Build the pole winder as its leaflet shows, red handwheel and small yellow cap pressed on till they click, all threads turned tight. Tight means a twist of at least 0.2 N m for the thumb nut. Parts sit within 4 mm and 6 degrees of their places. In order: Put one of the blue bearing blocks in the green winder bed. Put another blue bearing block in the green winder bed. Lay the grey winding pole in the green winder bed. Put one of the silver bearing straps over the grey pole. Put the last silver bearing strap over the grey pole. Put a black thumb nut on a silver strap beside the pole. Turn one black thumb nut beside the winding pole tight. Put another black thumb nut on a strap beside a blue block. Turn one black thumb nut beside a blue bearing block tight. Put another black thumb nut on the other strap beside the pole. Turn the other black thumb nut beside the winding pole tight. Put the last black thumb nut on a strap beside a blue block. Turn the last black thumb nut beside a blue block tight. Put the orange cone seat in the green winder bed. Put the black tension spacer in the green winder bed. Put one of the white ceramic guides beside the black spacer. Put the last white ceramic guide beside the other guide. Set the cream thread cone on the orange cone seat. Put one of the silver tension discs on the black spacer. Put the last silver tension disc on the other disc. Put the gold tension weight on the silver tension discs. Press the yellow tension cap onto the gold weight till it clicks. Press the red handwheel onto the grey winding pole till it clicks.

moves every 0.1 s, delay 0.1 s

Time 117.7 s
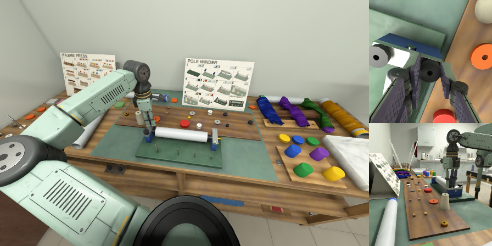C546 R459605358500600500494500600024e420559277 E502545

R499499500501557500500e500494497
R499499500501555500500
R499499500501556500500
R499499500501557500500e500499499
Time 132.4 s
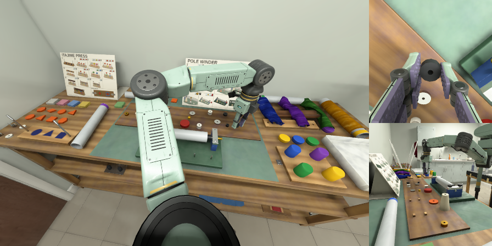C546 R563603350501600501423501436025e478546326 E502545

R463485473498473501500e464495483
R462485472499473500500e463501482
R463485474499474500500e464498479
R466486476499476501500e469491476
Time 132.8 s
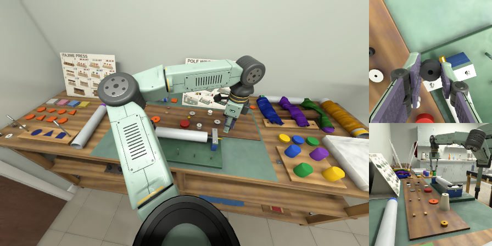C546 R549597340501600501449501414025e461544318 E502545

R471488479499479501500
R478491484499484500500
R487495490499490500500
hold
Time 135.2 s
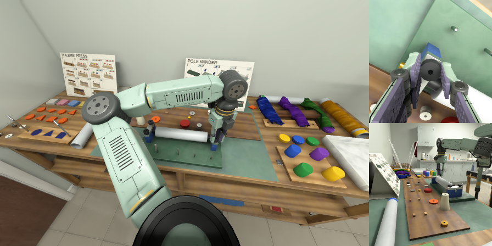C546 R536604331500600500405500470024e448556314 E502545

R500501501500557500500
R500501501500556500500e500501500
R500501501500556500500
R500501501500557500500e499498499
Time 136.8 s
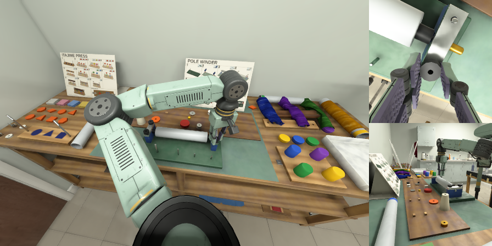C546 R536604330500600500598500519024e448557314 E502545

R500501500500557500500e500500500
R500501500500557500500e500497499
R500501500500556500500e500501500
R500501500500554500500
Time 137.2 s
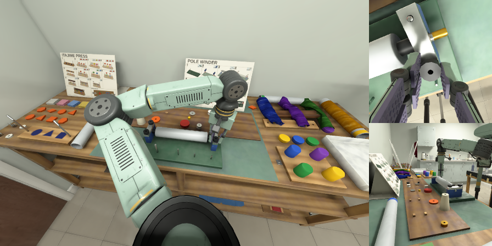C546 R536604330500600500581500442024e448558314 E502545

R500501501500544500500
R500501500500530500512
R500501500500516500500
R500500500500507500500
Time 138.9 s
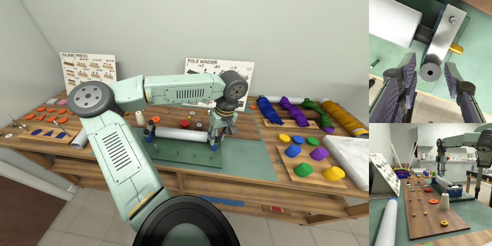C545 R536604330500600500594500535037e448546310 E502545

R500500501500441500500e499498499
R500500501500442500500e500502501
R500500501500441500500e501499500
R500500500500442500500e499501500
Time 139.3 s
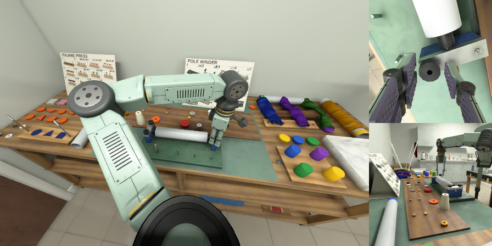C546 R536604331500600500537500593037e448546310 E502545

R500500500500443500500e499499499
R500500500500443500500e499501500
R499500501500442500500e499499499
R499500501500442500500e499502500
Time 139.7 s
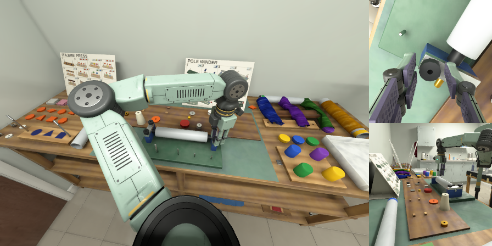C546 R536604331500600500466500594037e448546310 E502545

R499500500500441500500e499499499
R500500500500443500500e500500500
R500500500500442500500e500498499
R500500500500443500500e499502500
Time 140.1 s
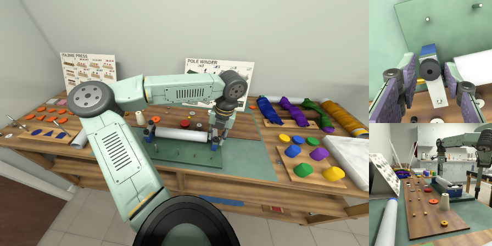C546 R536604331500600500404500528037e448546310 E502545

R499500500500443500500e499499499
R499500499500443500500e499501500
R499500499500441500500e500498499
R500500499500444500464e500503501
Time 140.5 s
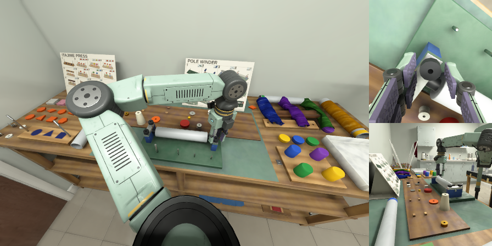C546 R536604331500600500409500458037e448546309 E502545

R500500500500462500500
R500501500500480500500
R500501500500492500500
hold
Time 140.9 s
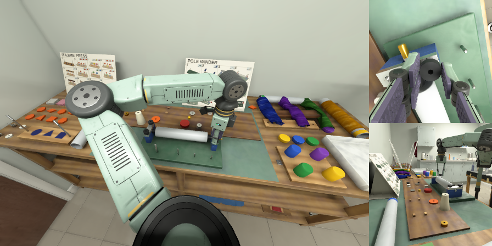C546 R536604330500600500456500410026e448545309 E502545

hold
R500501500500523500500e500513506
R500501501500546500500
R500500501500556500500
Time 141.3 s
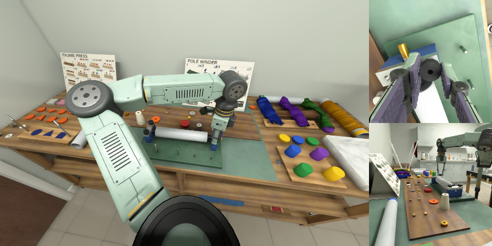C545 R536604331500600500448500414025e448547310 E502545

R501500501500556500500
R501500501500557500500e502523509
R501500501500557500500e500514505
R501500501500556500500e500505502
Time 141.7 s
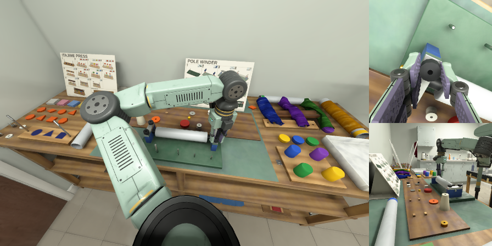C546 R536604331500600500405500469025e448556314 E502545

R501500500500556500500
R501500500500556500500e500500500
R501500500500556500500
R500500500500556500500e499498499
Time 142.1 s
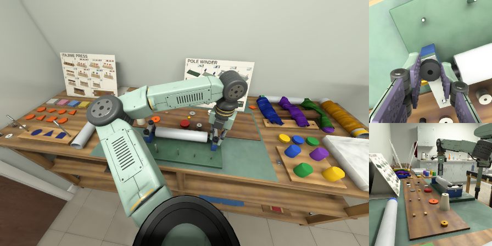C546 R536604330500600500418500557025e449558315 E502545

R500500500500557500500e499498499
R500500500500556500500e500499500
R500500500500557500500e500497499
R500500500500557500500
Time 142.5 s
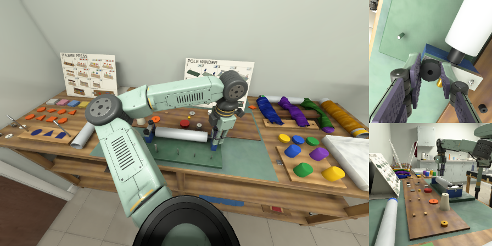C545 R536604331500600500484500599025e449558315 E502545

R500500500500557500500e500497499
R500500500500556500500e501499500
R500500500500556500500e500497499
R500500500500556500500e499499499
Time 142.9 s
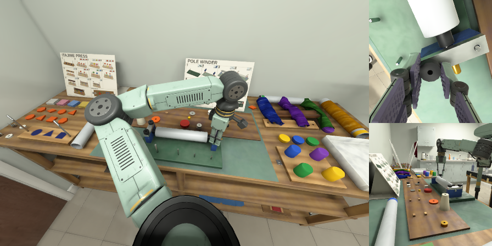C546 R536605330500600500561500579025e449558315 E502545

R500500500500556500500e499501500
R499500500500557500500e499498499
R499500500500557500500
R499500500501557500500e499497498
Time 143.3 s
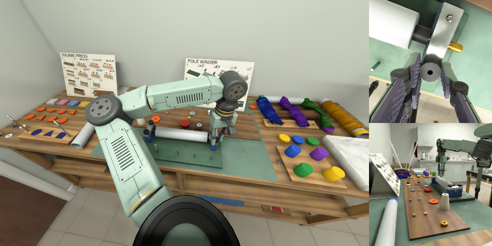C546 R536604330500600500598500520024e448558314 E502545

R499500500501557500500e499497498
R499500501501556500500
R499500501500554500500
R499500501500543500500
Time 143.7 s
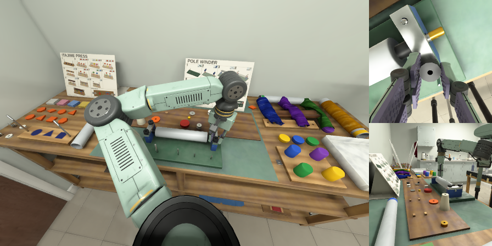C545 R536604330500600500581500442024e448559315 E502545

R500500501500531500512
R500500501500517500500
R500500501501507500500
R500499500
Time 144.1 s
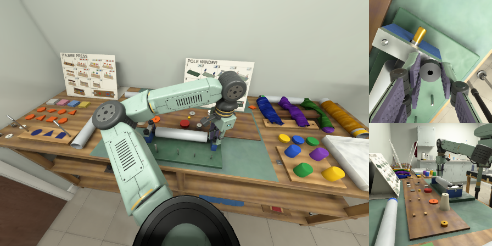C546 R536605330500600500537500407028e449564316 E502545

hold
hold
hold
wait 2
R500500500499477500500
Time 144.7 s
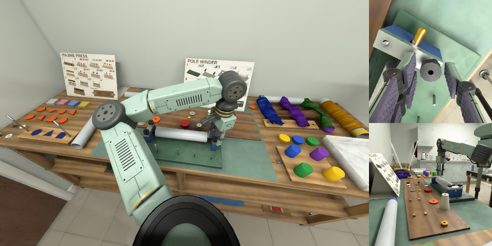C546 R536604330500600501536500407037e449564316 E502545

R500500499499454500500
R500500499500443500500
R500500500500442500500
R501500500500441500500
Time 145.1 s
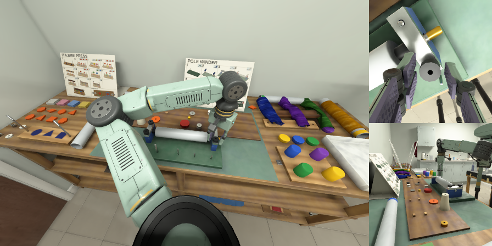C546 R536604330500600500584500446037e448559315 E502545

R501500500500443500500
R501500500500442500500e500473490
R500500500500443499500
R500499501500443499500e500487494
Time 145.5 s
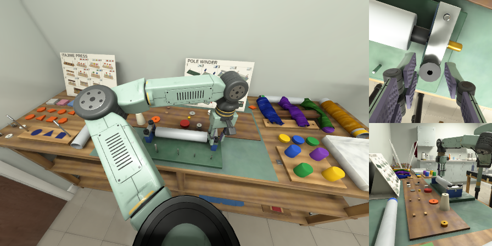C546 R536605330500600500597500524037e448549311 E502545

R500499501500441499500e500496498
R501500501500442500500e500505503
R500500500500443500500e501500500
R500500500500442500500e501504502
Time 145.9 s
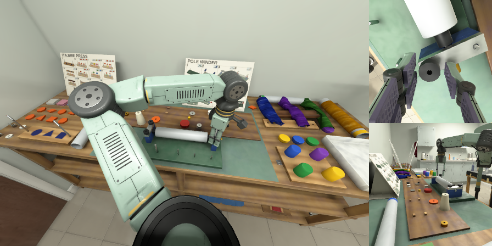C546 R536604330500600500547500588037e448546310 E502545

R499500501500442500500e500498499
R500500501500442500500e501503502
R500500500500443500500
R500500500500443499500e499503500
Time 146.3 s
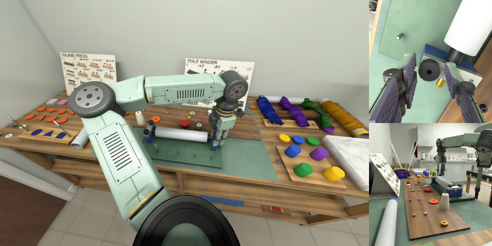C546 R536604331500600500466500594037e448546310 E502545

R499500500500442500500e499499499
R499500500500442500500e499505502
R499500500500442500500e500498499
R500500500500442500500e499498499
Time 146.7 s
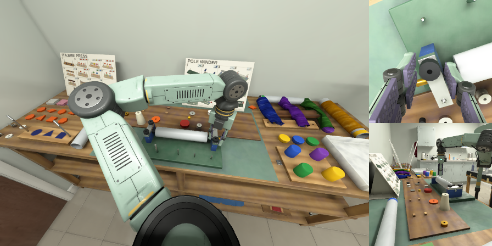C546 R536604331500600500408500538037e448546310 E502545

R500500500500443500500e500496498
R500500500500442500500e499504501
R499500500500445500464e499501500
R499501500500460500500
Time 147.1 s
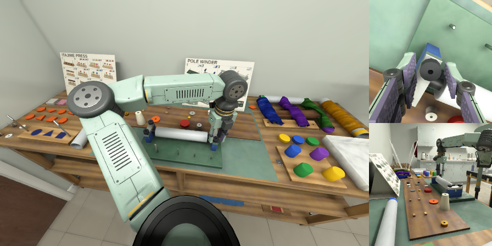C546 R536604331500600500409500459037e448546310 E502545

R500501500500479500500
R500501500500493500500
R500500500
hold
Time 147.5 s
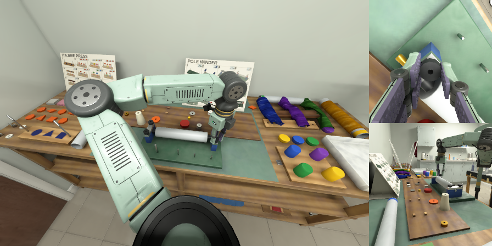C546 R536605331500600500424500435025e448545309 E502545

hold
R501500500500522500500
R501500500500545500500
R501500500500556500500
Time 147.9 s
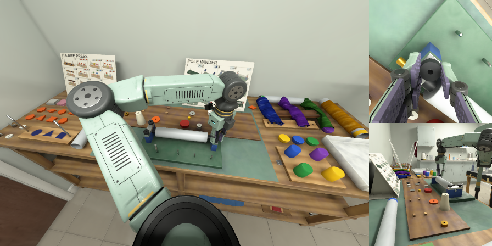C546 R536605331500600500418500443024e448546310 E502545

R501500500500556500500e501525510
R501500500500556500500
R500500500500557500500
R500500500500556500500e501506502
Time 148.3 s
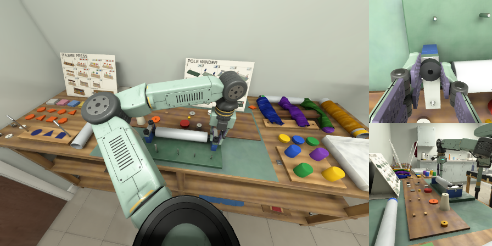C546 R536605331500600500405500530024e448555313 E502545

R500500500500557500500
R500499500500555500500e501498500
R500499500500556500500e499497499
R500499500500556500500
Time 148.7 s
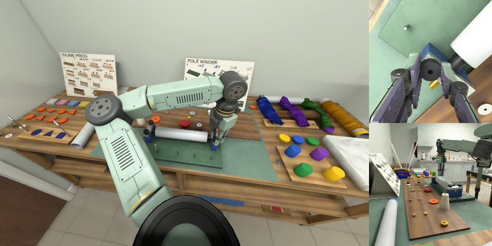C546 R536605330500600500456500590024e448558314 E502545

R499499500500556500500e500501500
R499499500500556500500e501499500
R499499500500555500500e500497499
R499499500501556500500e500498499
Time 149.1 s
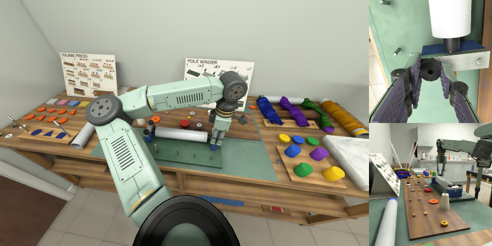C545 R536605330500600500535500594024e448558315 E502545

R499499500501557500500e501500500
R499499501501557500500e500498499
R499499501501556500500e500501500
R499499501501557500500e499495498
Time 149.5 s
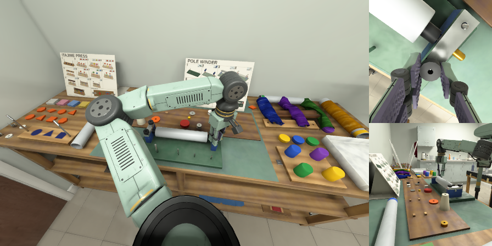C546 R536605330500600500592500539024e448558315 E502545

R499499501501557500500e499499499
R499499501501556500500e499497498
R500499501501556500500e499499499
R500499501500555500500
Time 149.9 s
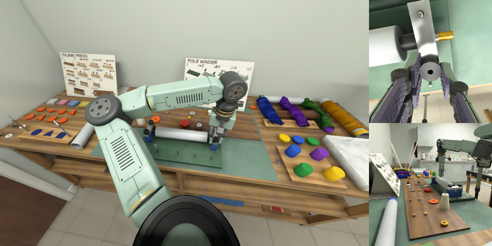C546 R536605330500600500591500459024e448558314 E502545

R500499502500554499500
R500499501500544499500
R500499501500530499512
R501499501500516499500
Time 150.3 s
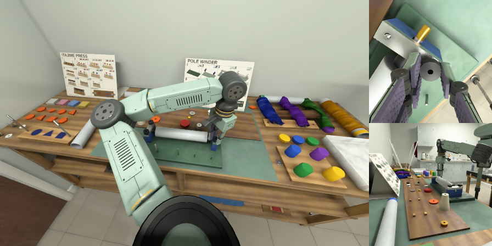C546 R536605330500600500544500410024e449563316 E502545

hold
R500500500500501500500
hold
hold
hold
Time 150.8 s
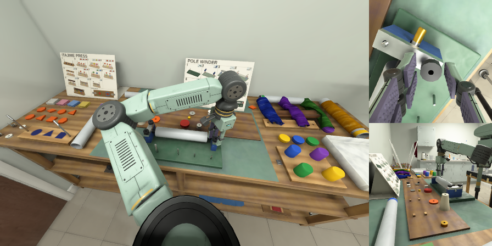C546 R536605330500600500536500407036e449564316 E502545

R500500499500477500500
R501500499500454500500e497480494
R501499500500443500500
R501499500500442500500
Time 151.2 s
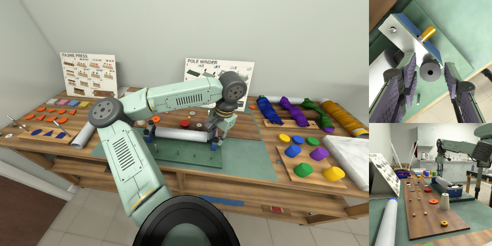C546 R536605330500600500571500429036e448561315 E502545

R500500500500442500500
R500500500500443500500
R500500500500443500500
R501500500500443499500
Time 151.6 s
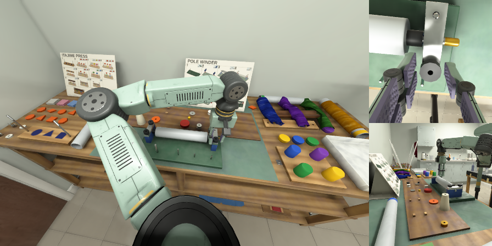C546 R536605330499600500600501504036e448552312 E502545

R501500501500442499500e500490495
R500500501500443500500e500494497
R500500501500443500500e500502501
R500499500500442500500e500497499
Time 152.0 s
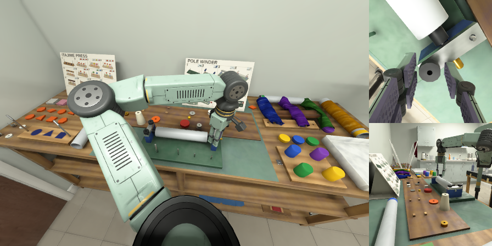C546 R536605330500600500564500577036e448546310 E502545

R500500500500442499500e500503501
R500500501500443500500e500498499
R500500501500442500500e500503501
R500500500500443500500e500497499
